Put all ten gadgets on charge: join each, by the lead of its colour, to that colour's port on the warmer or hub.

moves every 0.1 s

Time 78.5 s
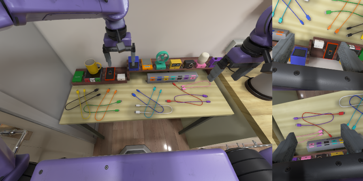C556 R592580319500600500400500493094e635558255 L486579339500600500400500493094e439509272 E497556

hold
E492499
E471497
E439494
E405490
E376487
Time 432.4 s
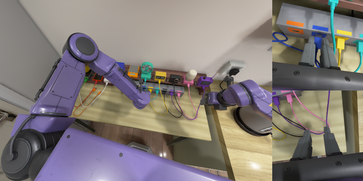C557 R596624310504595529599500485028e636560223 L516655350511570571599500485016e456553323 E516557

L502500517
L502500519
L502501517504499500500
L502501517507499499500
hold
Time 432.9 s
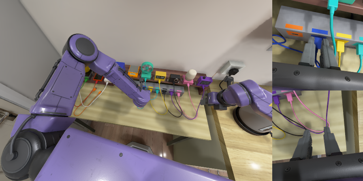C556 R596623311504595530599500485028e637560225 L516655353511569572599500485016e457554325 E516557

L502501517506500499500
hold
hold
hold
L500500509500500500500
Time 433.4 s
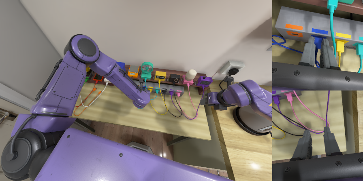C556 R596623311504595530599500485028e637560225 L516655353512567573599500484016e457554325 E516557

L499499502497500500500
L499499501496499500500
L499499500498499500512
hold
hold
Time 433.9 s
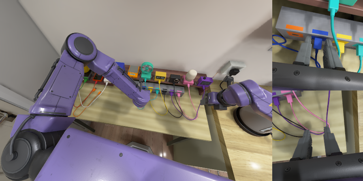C557 R596624310504595529599500485028e637560223 L516654351511570571599500485028e455553323 E516557

hold
hold
L500494497
L498487493
L492478488499500501500
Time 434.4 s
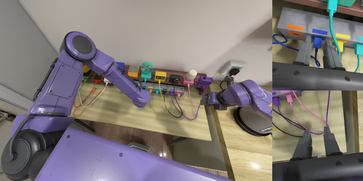C557 R596624310504596529599500485028e636560223 L515652350511570571599500485028e455551322 E516557

L484473483497500501500e482473494
L475469479495500501500e471468492
L469468476493500501500e462466489
L464467475492500501500
L463468475491500502500
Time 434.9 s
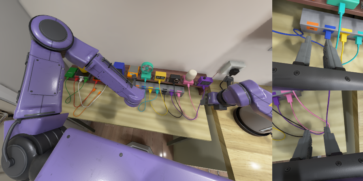C557 R596624310504596529599500485028e636560223 L504639341510575565599500485028e443540319 E516557

L466471476491500502500
L470475478492500502500
L476481483494500501500
L482486488496500501500
hold
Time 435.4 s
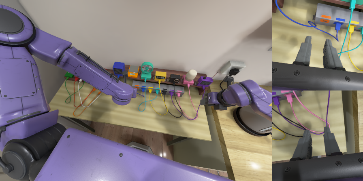C557 R596624310504595529599500485028e637560223 L494631334509581558599500484028e427532312 E516557

hold
L499499499
hold
hold
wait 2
L500501500499501500500
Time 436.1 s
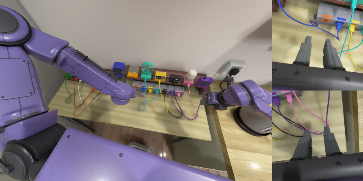C557 R596624310504595529599500485028e637560223 L493630333509581558599500485028e425531311 E516557

L501503499497503499500
L502505499494505499500e483513502
L503507498492507498500e474522503
L503509499490509497500e467528502
L502510500489512495500e460533498
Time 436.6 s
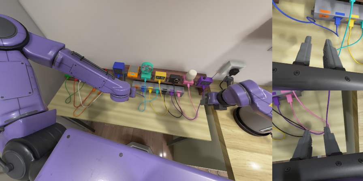C557 R596624310504595529599500485028e636560223 L494632333514585550597497478028e418537312 E516557

L500510503489513493500e454538493
L496510505490515491500e450544486
L491510509492515490500e447547479
L485510514495515488500e445549470
L476510518499513488500e446549461
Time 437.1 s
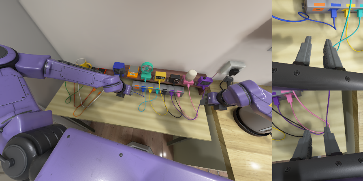C557 R596624310504595529599500485028e636560223 L493636335533588534590482460028e398554306 E516557

L467511522503511488500e448548452
L456512523507509489500e453543444
L446513524510507491500e458536437
L437514523513504493500e465530433
L429515520515502497500e471524431
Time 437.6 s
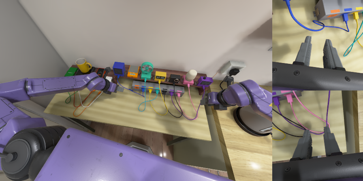C557 R596624310504595529599500485028e637560223 L475641345550579536580473447028e380570283 E516557

L424515516516500500500e478516432
R500500500 L422515511516499504500
L423513506515497506500
L429510502513497508500
L438508499511497508500
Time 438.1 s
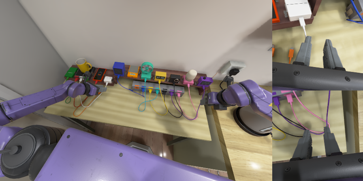C557 R596624310504595529599500485028e637560223 L444647349546571553582488444028e373575257 E516557

L450505497509498508500e499496465
L463504497506498506500
L477502498
L489501499502499502500
hold
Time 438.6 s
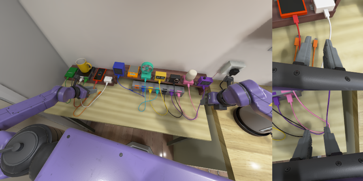C557 R596624310504595529599500485028e637560223 L429648348539570560584499445028e373574247 E516557

hold
hold
hold
hold
L502506502500500500494
L503512504
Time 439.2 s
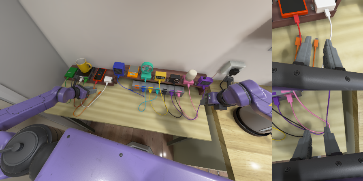C557 R596624310504595529599500485028e637560223 L429649348539570560584500446024e373574247 E516557

L505519506
L506523507
L506525508
L506526506
L504524504
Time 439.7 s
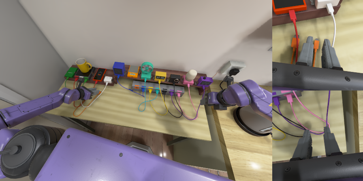C557 R596624310504595529599500485028e637560223 L432658350539570560584500446022e373577255 E516557

L503521502
L501516501
L500512500
L500508500
hold
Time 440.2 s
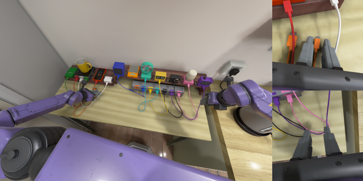C557 R596624310504595529599500485028e637560223 L432664351539570560584500446022e374579259 E516557

hold
hold
L500501500499500500500
L500501500499500500478
hold
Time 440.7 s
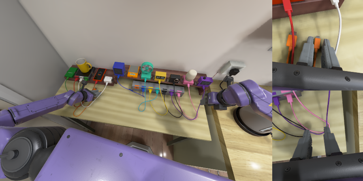C557 R596624310504595529599500485028e637560223 L432665351539570560584500446012e374579259 E516557

hold
hold
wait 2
L501492500
L501482500
L500466500498498501500
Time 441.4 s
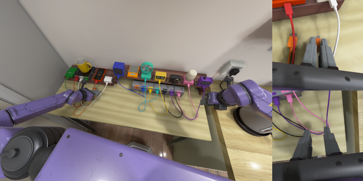C557 R596624310504596529599500485028e637560223 L432662351539570560584500446011e374578258 E516557

L500454499496497502500
L500443499494495504500
L501437499492494505500
L501433499491493506500
L500432499490492506500
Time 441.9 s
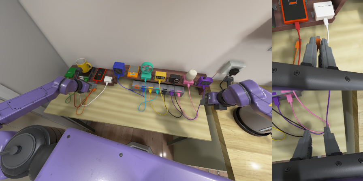C557 R596624310504595529599500485028e637560223 L432638351530578555588500452011e373576251 E516557

L500431499491492505500
L500430499492492504500
L501429500495492502500
L501429500498492501500e500494512
L501429501501492499500
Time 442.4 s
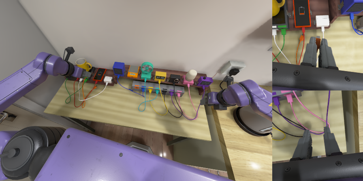C557 R596624310504595529599500485028e637560223 L432610351521583551593500463011e373574253 E516557

L501429501504492498500
L501428501506492498500
L501428501507492498500
L501428501507492498500
L501428501507492498500
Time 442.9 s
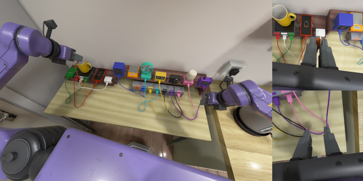C557 R596624310504595529599500485028e637560223 L433581351517578560596500473011e373573259 E516557

L501428501507493498500
L501430501507493498500
L501437501507494498500
L501448500506494498500
L501461500505495499500
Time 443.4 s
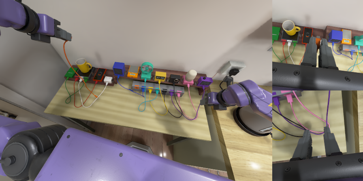C557 R596624310504595529599500485028e636560223 L433555351513572568598499482011e375568270 E516557

L500473500
L500483500502498500500
L500491501
hold
hold
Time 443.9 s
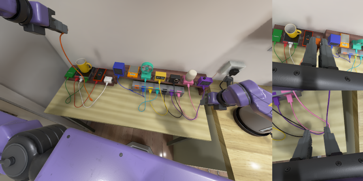C557 R596624310504595529599500485028e637560223 L433549351511570570599500485011e376565274 E516557

hold
hold
hold
hold
hold
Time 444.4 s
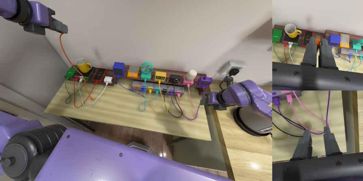C557 R596624310504595529599500485028e637560223 L433549351511570570599500485011e376565274 E516557

hold
hold
hold
hold
hold
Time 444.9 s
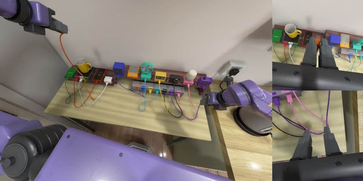C557 R596624310504595529599500485028e637560223 L433549351511570570599500485011e376565274 E516557

hold
hold
hold
hold
hold
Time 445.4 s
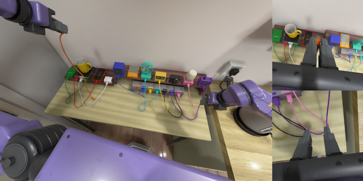C557 R596624310504595529599500485028e637560223 L433549351511570570599500485011e376565274 E516557

hold
hold
hold
hold
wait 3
L509500498
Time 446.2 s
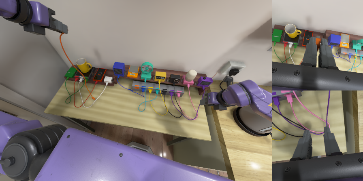C557 R596624310504595529599500485028e637560223 L433549351511570570599500485011e376565274 E516557

L519500496
L534501494
L545504493
L552516493498500501500
L553530494495500501500e516491531
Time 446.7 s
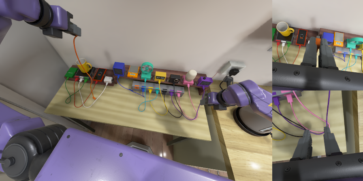C557 R596624310504595529599500485028e636560223 L448552349510571570599500485011e379561281 E516557

L548544496492501501500
L541555499490501501500
L535561501489501501500
L532564501488500502500
L531564501489500502500
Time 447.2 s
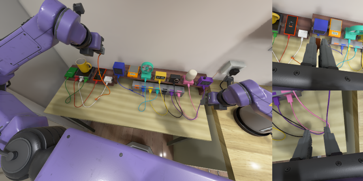C557 R596624310504595529599500485028e637560223 L465574349509580559599500485011e385561291 E516557

L531564500489500502500
L530564500492500501500
L530564499e515516521
L529563498500500500500
L529562497503500499500
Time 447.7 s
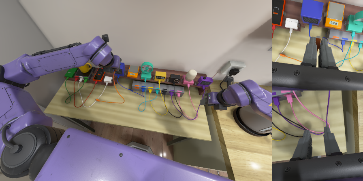C557 R596624310504595529599500485028e637560223 L477600349507585552599501485011e391565301 E516557

L529562496507501498500
L530562497510501498500
L530561498512501498500
L529559501512500498500e523530518
L525551508511500497500e523527515
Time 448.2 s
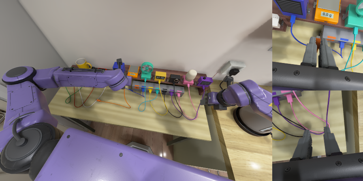C557 R596624310504595529599500485028e636560223 L489626349509577563599501485011e399575308 E516557

L520541514510500498500e519526511
L514528516509500498500e513518507
L509518514507501499500e510513504
L505510511e507505503
L503505507e504502502
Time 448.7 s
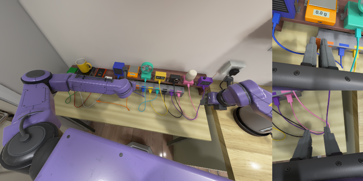C557 R596624310504595529599500485028e637560223 L494636354511571570599500484011e405582312 E516557

L501502504
L500501502501500500500
hold
hold
hold
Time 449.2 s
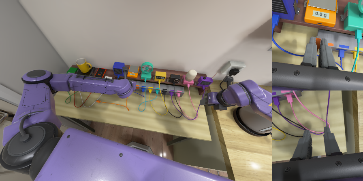C557 R596624310504595529599500485028e637560223 L494636355511570571599500484011e405582312 E516557

hold
hold
hold
hold
hold
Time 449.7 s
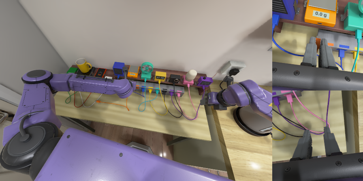C557 R596624310504595529599500485028e637560223 L494636355511570571599500484011e405582312 E516557

L501499505
L501500510
L502500514
L502500515
L502500514
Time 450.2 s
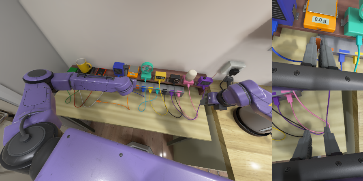C557 R596624310504595529599500485028e636560223 L494636359511570571599500484011e406582312 E516557

L502500512500499499500
L501500510
L501500508
L501500507
L501500507501500500500
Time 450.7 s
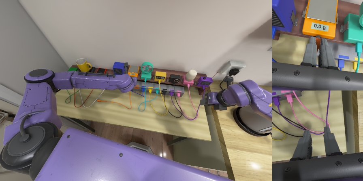C557 R596624310504595529599500485028e637560223 L495636363511570571599500485011e407582313 E516557

L501500509
L502500513502501500500
L502500516
L503500519
L503500519505500499500
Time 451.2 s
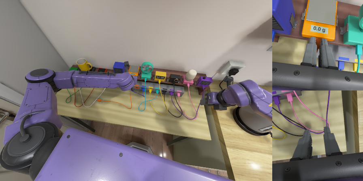C556 R596624311504595530599500485028e637560224 L496636366511570570599500484011e408582315 E516557

L503501516507499499500
L502501516508500498500
hold
hold
hold
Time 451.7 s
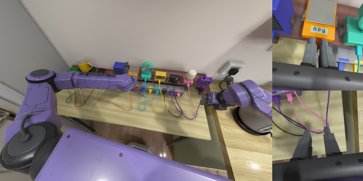C556 R596623311504595530599500485028e637560225 L496636366512567573599499484011e408583315 E516557

hold
L501500508500500500500
L500500501497500501500
L500499500497500501500
L500500500498500501517
hold
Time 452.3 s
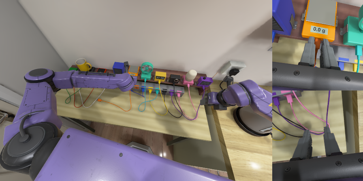C557 R596624310504596529599500485028e637560222 L495636364511570571599500485028e407582313 E516557

L500500499500500500500
hold
R499500500 L499498498
R499500501 L498492495
L497485490500498500500
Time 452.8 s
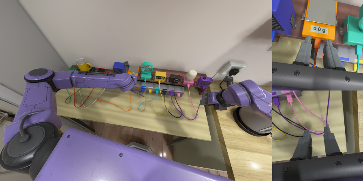C557 R596624310504595529599500485028e636560223 L495636364511570571599500485028e407582313 E516557

L493480479499493500500
R501500499 L489481469497487500500
L483487463496482500500e505492504
L478493463496478500500e506495504
L473499467496476500500
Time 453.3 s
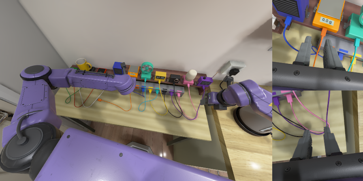C557 R596624310504596529599500485028e636560223 L490629353499572569600499502028e407578314 E516557

L469503473496474500500
L466507478495474500500
L465510481495474500500
L464511484496474499500
L463512485497474499500
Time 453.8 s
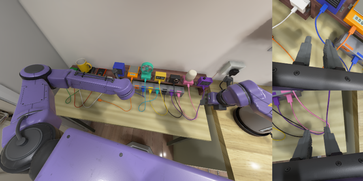C557 R596624310504595529599500485028e636560223 L477632343477576560593500536028e407577314 E516557

L463512487498474499500
L463513487498474500500
L464515489500474500500
L465516490501474501500
L466518491502475503500
